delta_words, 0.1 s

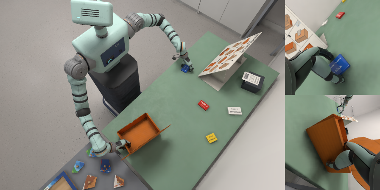R -154 1110 127, 34 90 -26, 78 -12 61, 11, tips 12 30 104, 19 54 104, 5 53 106. L 310 1128 750, 0 100 0, -79 -1 61, 67, tips 12 0 104, 18 -80 105, 3 -79 105. Base. Camera 1143, -4 91 41, 100 4 0

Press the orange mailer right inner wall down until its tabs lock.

R left 1 up 19 away 4 ccw 1 tipright 3 open 23t500485499i499514500m499511498 L away 1 tipaway 0 open 1t500500500i500500500m500500500 B500500500
